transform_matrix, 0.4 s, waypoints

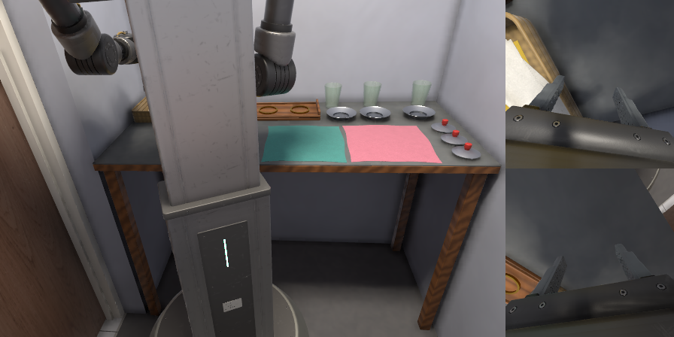R 328 -63 86, 0 0 -100, -55 83 0, 80. L 478 37 85, 0 0 -100, -55 84 1, 79. Base. Camera -692 89 511, 82 -25 -52, -32 -95 -5
right matrix: -0.834 -0.552 -0.002 0.328 -0.552 0.834 -0.002 -0.063 0.003 -0.001 -1.000 0.086; gripper: 0.080
left matrix: -0.837 -0.548 -0.005 0.478 -0.548 0.837 0.004 0.037 0.002 0.006 -1.000 0.085; gripper: 0.079
base: 0.000 0.000 0.000

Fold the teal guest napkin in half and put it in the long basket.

left matrix: -0.833 -0.554 -0.004 0.478 -0.554 0.833 0.001 0.037 0.003 0.003 -1.000 0.085
base: 0.000 0.000 -0.017
